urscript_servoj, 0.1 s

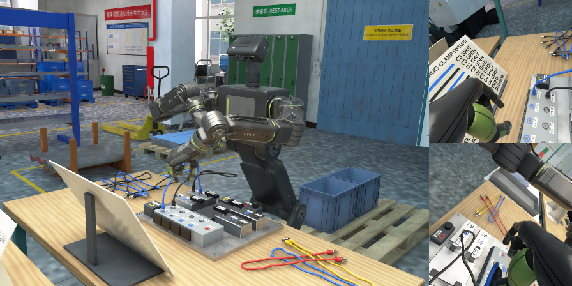R joints 84 1 -67 82 88 -76 -12, 424 160 278, -1 0 -100, 0 100 0, 27, tips 16 18 107, 16 76 107, 6 44 74, -10 40 66, -21 39 59. L joints 85 37 -72 53 112 -77 -32, 605 221 230, -23 -19 -95, -64 77 0, 15, tips 15 -26 124, 15 -68 126, 6 -43 74, -10 -40 66, -21 -39 60. Torso joints 453. Base. Camera 1358 1113 612, -69 -69 -23, -71 70 3
servoj([1.4706, 0.0254, -1.1624, 1.4310, 1.5416, -1.3201, -0.2078]) # right
rq_move(183) # right
set_thumb([0.016, 0.018, 0.107]) # right
set_index([0.016, 0.076, 0.107]) # right
set_middle([0.006, 0.044, 0.074]) # right
set_ring([-0.010, 0.040, 0.066]) # right
set_little([-0.021, 0.039, 0.059]) # right
servoj([1.4785, 0.6478, -1.2597, 0.9182, 1.9485, -1.3486, -0.5514]) # left
rq_move(216) # left
set_thumb([0.015, -0.026, 0.124]) # left
set_index([0.015, -0.068, 0.126]) # left
set_middle([0.006, -0.043, 0.074]) # left
set_ring([-0.010, -0.040, 0.066]) # left
set_little([-0.021, -0.039, 0.060]) # left
set_torso([0.453])
set_base([0.000, 0.000, 0.0000])

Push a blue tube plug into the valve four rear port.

servoj([1.4669, 0.0149, -1.1674, 1.4205, 1.5350, -1.3140, -0.2092]) # right
rq_move(162) # right
set_thumb([0.015, 0.009, 0.115]) # right
set_index([0.015, 0.083, 0.115]) # right
set_middle([0.007, 0.044, 0.073]) # right
set_little([-0.021, 0.040, 0.058]) # right
set_thumb([0.015, -0.026, 0.125]) # left
set_middle([0.006, -0.044, 0.074]) # left
set_ring([-0.010, -0.040, 0.065]) # left
set_base([0.000, 0.000, -0.0004])
